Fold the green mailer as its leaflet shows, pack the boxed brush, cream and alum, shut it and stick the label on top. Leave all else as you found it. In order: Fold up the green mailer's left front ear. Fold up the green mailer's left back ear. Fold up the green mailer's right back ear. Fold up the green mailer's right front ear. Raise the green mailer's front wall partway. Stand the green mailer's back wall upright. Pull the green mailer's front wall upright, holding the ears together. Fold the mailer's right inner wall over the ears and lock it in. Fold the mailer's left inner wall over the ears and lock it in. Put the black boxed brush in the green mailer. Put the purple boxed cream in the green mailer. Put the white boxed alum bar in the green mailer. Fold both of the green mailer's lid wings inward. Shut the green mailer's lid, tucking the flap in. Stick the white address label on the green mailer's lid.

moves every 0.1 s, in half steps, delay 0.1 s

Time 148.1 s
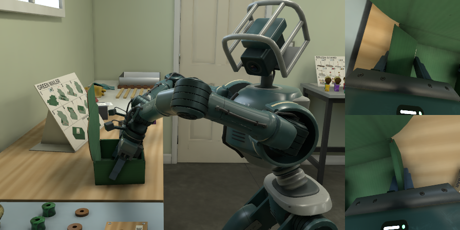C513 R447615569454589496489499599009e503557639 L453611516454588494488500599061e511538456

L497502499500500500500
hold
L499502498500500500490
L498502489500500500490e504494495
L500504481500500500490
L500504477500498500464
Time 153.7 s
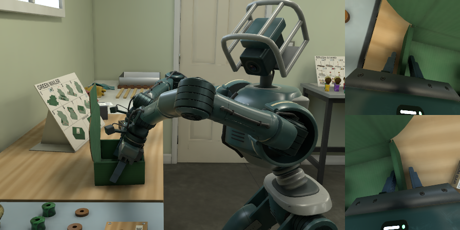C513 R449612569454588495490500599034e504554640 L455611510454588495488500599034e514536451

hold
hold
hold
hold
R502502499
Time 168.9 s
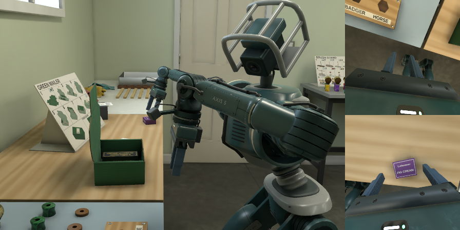C513 R475605704467594489470501595104e556567672 L503585460483598498490500599034e564544409

R497498499503500501500
R499500498
hold
hold
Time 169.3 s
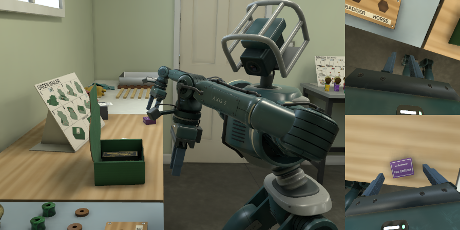C513 R475604704467594490469500595104e556566672 L503585460483598498490500599034e564544409

R500500500
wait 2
R496520498
R491540496500502500500
R491546496
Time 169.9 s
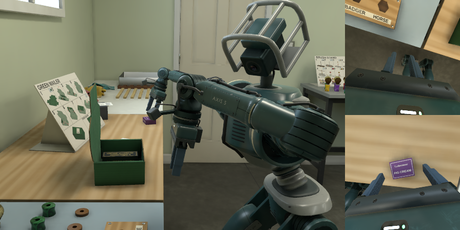C513 R474608704467594490470500595104e556567672 L503585460483598498490500599034e564544409

R491540496500502500500
R493532497
R493526497
R495516499
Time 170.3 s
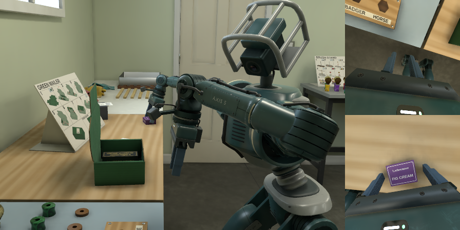C513 R472616703467594490471500596104e556567672 L503585460483598498490500599034e564544409

hold
hold
hold
R500500500500500500463
hold
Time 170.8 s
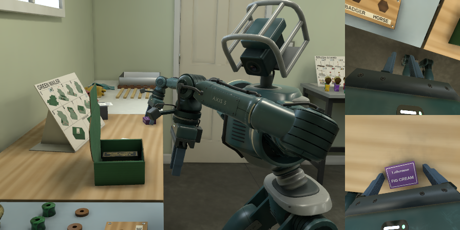C513 R472617703467594490471500596103e555567672 L503585460483598498490500599034e564544409

hold
hold
hold
hold
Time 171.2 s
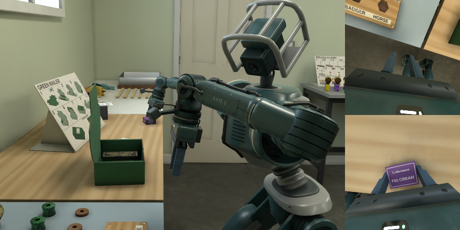C513 R472617703467594490471500596070e555567672 L503585460483598498490500599034e564544409

hold
hold
R499464498
R500430493
R504426467
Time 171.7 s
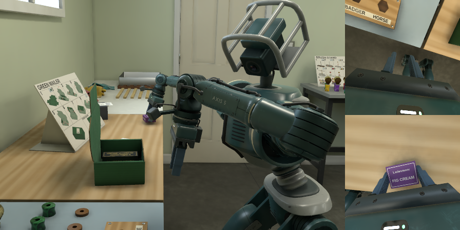C513 R472612703467594490471500596069e555567672 L503585461483598498490500599034e564544409

R508442439500502500500
R513460417
R514472403500504500500
R514478396
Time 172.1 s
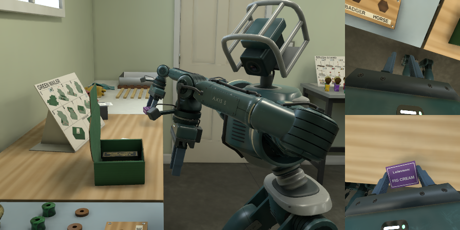C513 R474600688467594491472499596069e560567673 L503585460483598498490500599034e564544409

R513480394497502499500
R513482394497502499500e512506500
R516482395499502498500e504506500
R515480393498504501500e495500499
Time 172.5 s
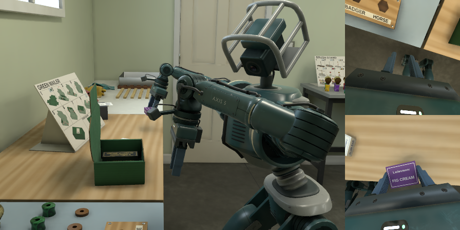C513 R476596665467594492475499597069e565568673 L503586460483598498490500599034e564544409

R512480392e487496498
R513480394499502498500e476492498
R513480394499502498500e465490500
R512482392497502499500
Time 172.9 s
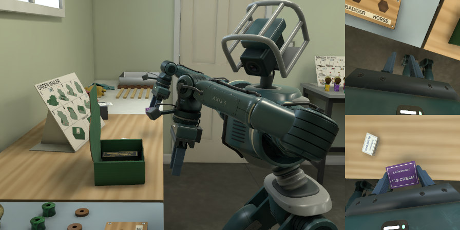C513 R479591642466594493477499597069e562567673 L503585460483598498490500599034e564544409

R513482394497502499500
R509486394499502498500
R501492392500504500500
R493500392e415470472
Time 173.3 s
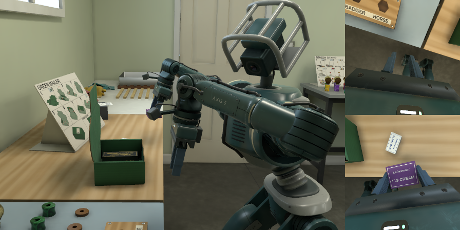C513 R481588618466594494479499598069e550564671 L503585460483598498490500599034e564544409

R487504393497502499500e414468465
R484506395497502499500e409470454
R484508395499504498500e406472444
R486506394e408476436
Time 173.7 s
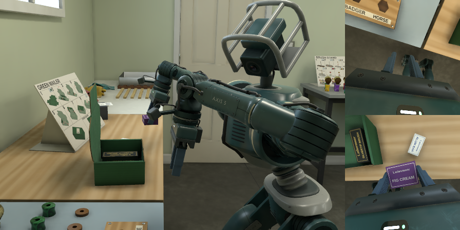C513 R477589594466594494482500598069e530558664 L503586460483598498490500599034e564544409

R486508394498502501500e416478429
R484508395498504501500e421478419
R483506394e427478413
R483508394500502500500
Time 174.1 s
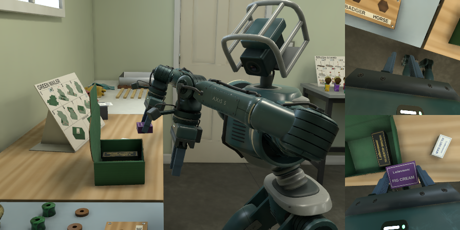C513 R473591571466594495485500599069e510552647 L503586460483598498490501599034e564544409

R484508395500502500500
R486506394498502501500
R484506395498502501500
R484508395500504500500e469490397
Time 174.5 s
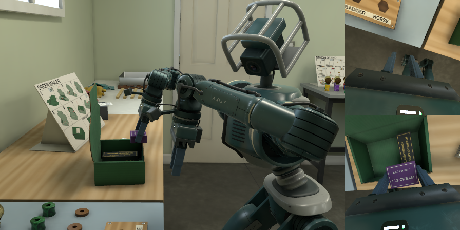C513 R469592547466594496487500599069e497549626 L503585460483598498490501599034e564544409

R485508402e479488403
R492502440e489498443
R497500483e497502483
hold
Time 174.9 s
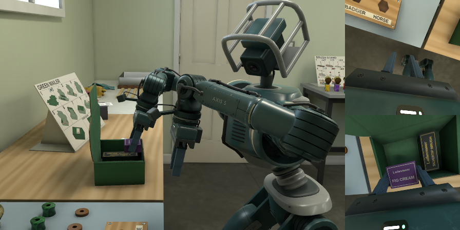C513 R467594530466594497488499599069e492548606 L503586460483598498490500599034e564544409

R499498503498500501500
hold
R498504501
R494528501
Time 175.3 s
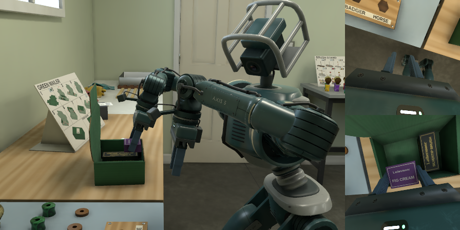C513 R467593531466594496488500599069e492548607 L503585460483598498490500599034e564544409

R491552501
R493560500
R497558499
R500556500
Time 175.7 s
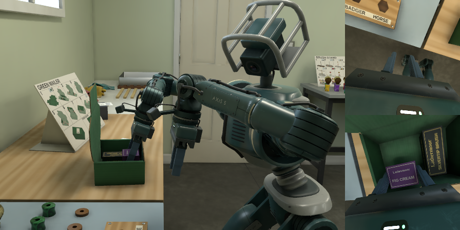C513 R465606531466594496488500599069e490555607 L503585460483598498490500599034e564544409

R500550500
R498540501e498514501
R500528500
R500512500
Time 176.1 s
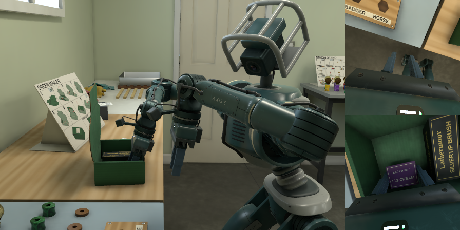C513 R465615531466594496488500599069e490558607 L503585460483598498490500599034e564544409

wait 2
R500500500
hold
R500500500500500500513
hold
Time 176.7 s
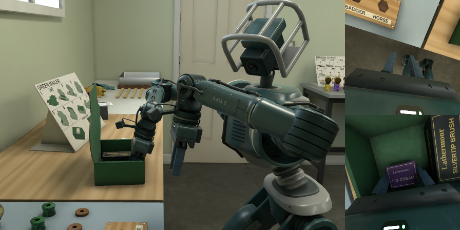C513 R465616531466594496488500599069e490559607 L503585460483598498490500599034e564544409

hold
hold
R503484501
R508454502
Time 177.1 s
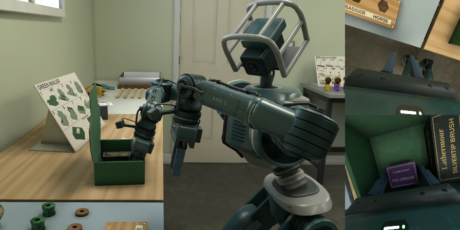C513 R465616531466594496488500599082e490559607 L503585460483598498490500599034e564544409

R513432502
R513428502
R513430502
R513430502e509458499
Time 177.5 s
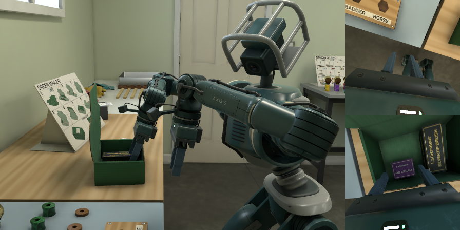C513 R468601531466594496488500599082e491553607 L503585460483598498490500599034e564544409

R510446501
R504474500
R500496500
hold
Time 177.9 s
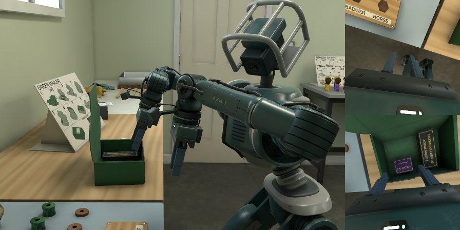C513 R469592531466594496488500599082e492547607 L503585460483598498490500599034e564544409

hold
R494492541502486499526
R488484582502472496500
R487480599504466495500
R486480597504466495500
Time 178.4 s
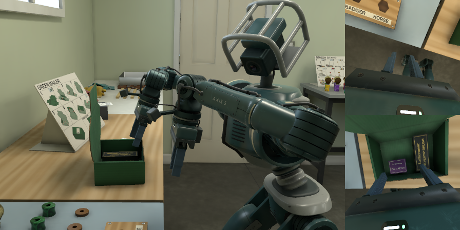C513 R468590540467594493478499598094e494548617 L503585460483598498490500599034e564544408

R487480594504466495500
R487482594504466495500e543508579
R485490595504466495500
R484500594504466495500
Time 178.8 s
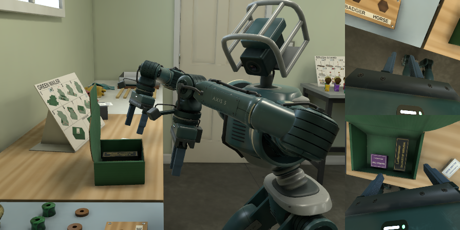C513 R466586562473596488453498588108e503551637 L503586460483598498490500599034e564544409

R480518591505466497500
R478534588503466498500
R478542583502466496500
R478544583504466495500
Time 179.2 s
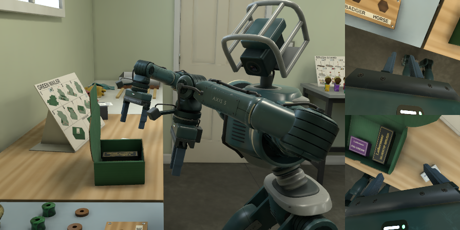C513 R462589582480597484431498573108e512557650 L503585460483598498490500599034e564544409

R478546583505466497500e531516528
R477548586505464497500
R477546586505464497500
R479544578505468497500
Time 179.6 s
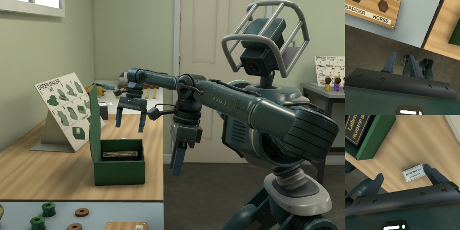C513 R457600601488598482415499552108e520562657 L503585460483598498490500599034e564544409

R488528547502482499500
R498508515500494500500
hold
R499498498
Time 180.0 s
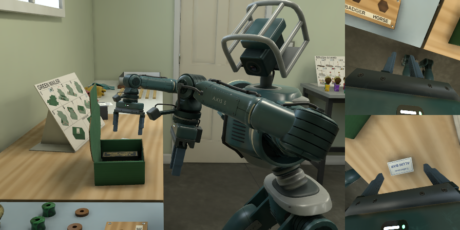C513 R455606612493598482408500538108e522565659 L503585460483598498490500599034e564544409

hold
hold
R500500500
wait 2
R500530493
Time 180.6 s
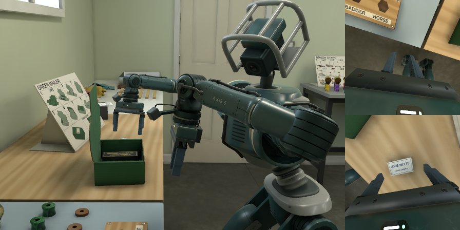C513 R455606612492598482408500538108e522564659 L503585460483598498490500599034e564544409

R501556486
R501556486
R499540491
R500522496
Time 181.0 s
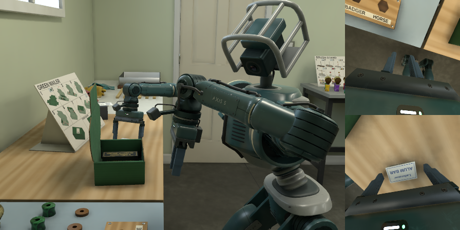C513 R455616610493598482408500538108e522567659 L503585460483598498490500599034e564544409

hold
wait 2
R500500500500500500464
hold
hold
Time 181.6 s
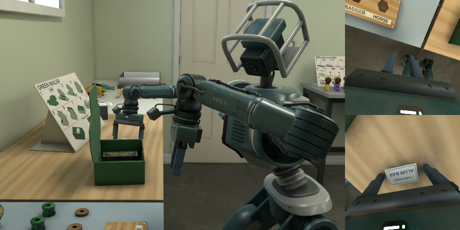C513 R455617609492598482408500538107e521568659 L503585460483598498490500599034e564544409

hold
hold
hold
hold
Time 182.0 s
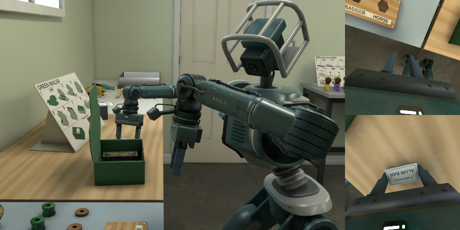C513 R455617609492598482408500538075e521568659 L503585460483598498490500599034e564544409

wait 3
R499466498
R500434496500502500500e494474494
R504424476500510500500
R507432454500518500500
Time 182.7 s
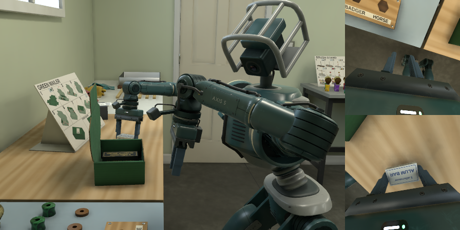C513 R455610609492598482408500539074e521566658 L503585460483598498490500599034e564544409

R509444429500526500500
R511454414500532500500
R513460408500536500500
R513462408500536500500e458470453
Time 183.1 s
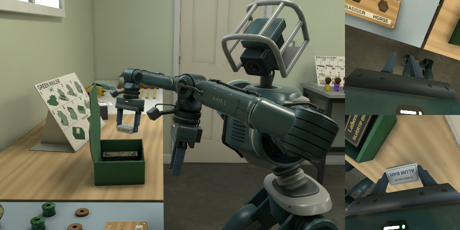C513 R456597594489598484417500556074e515561653 L503585460483598498490500599034e564544409

R512466407499536498500e455470445
R509468406499536498500e456468438
R500480407500536500500
R492492405500536500500
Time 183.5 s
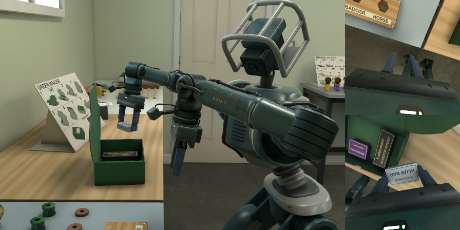C513 R458590573485598488435500576074e505554641 L503585460483598498490501599034e564544409

R486506403497536499500
R482512404498536501500
R479514403500536500500
R479516403500536500500e474490399
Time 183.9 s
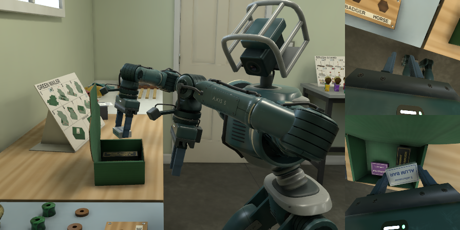C513 R455590552483598492459500591074e495551622 L503585460483598498490501599034e564544409

R479516403498536501500e481490395
R479512410498534501500
R488508444498520501500
hold
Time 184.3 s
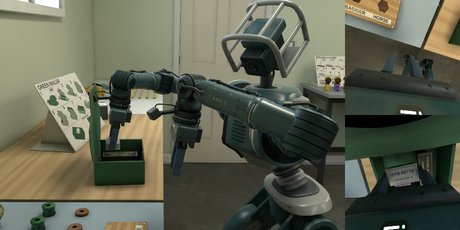C513 R450593529481598498487500599074e490550597 L503585460483598498490500599034e564544409

hold
hold
R496528500500500500500
R493556504
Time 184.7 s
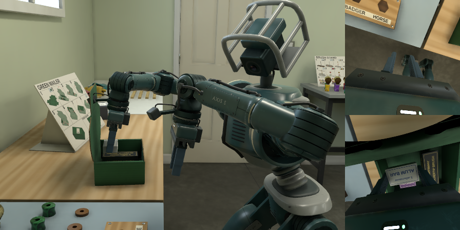C513 R450594529481598498488500599074e490550597 L503585460483598498490500599034e564544409

R494564506
R497558502
R500556500
R500552500e498522504
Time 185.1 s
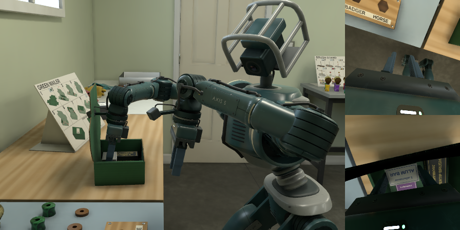C513 R449607529481598498488500599074e489557598 L503585460483598498490500599034e564544409

R500540500e499512503
R500526500
R500514500
hold
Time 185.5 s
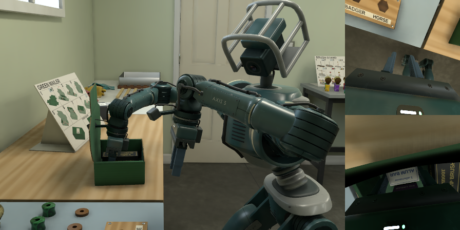C513 R448616529481598498488500599074e489561599 L503586460483598498490500599034e564544409

hold
R500498500500500500513
hold
hold
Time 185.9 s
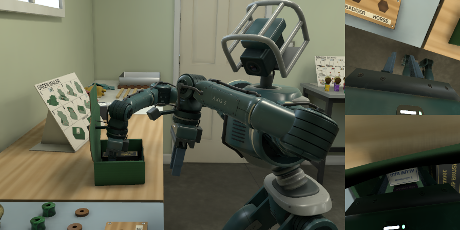C513 R448617529481598498488500599079e489561599 L503585460483598498490500599034e564544409

hold
R500496500
R503470501
R507440500
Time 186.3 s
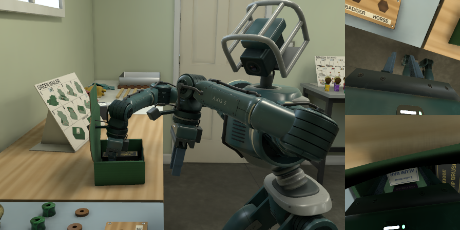C513 R448616529481598498488500599087e489561599 L503585460483598498490500599034e564544409

R507426500
R507426500
R507428500
R508432502e507462496
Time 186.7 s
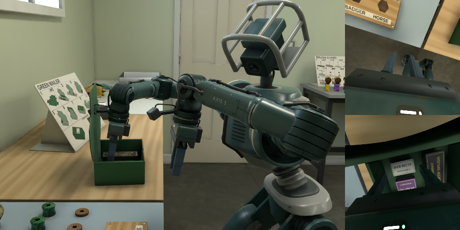C513 R450601529481598498488500599087e490554599 L503585460483598498490500599034e564544409

R505458501e505472497
hold
hold
hold
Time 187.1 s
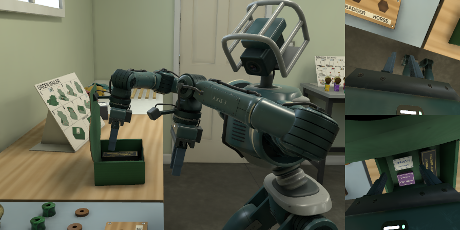C513 R451592530481598498488500599087e491549598 L503585460483598498490500599034e564544409

R505480527500484500460 L481486516500516500500
R510460555498468501460 L462472530503530501500
R510452567498464501460 L454466537503536501500
R512454563500464500461 L455468534501536502500
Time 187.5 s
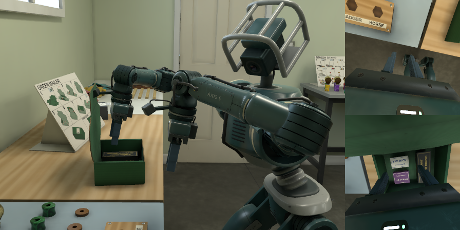C513 R452586538481598494473501596071e492547609 L497581465483598502505499600034e557539412

R513456560499464498500 L454470532501536502500
R512456563497464499500 L454468532503536501500
R510454564498464501500e522490557 L455468534503536501500
R512454563500462500500e524488551 L455466534502536503500e462476530
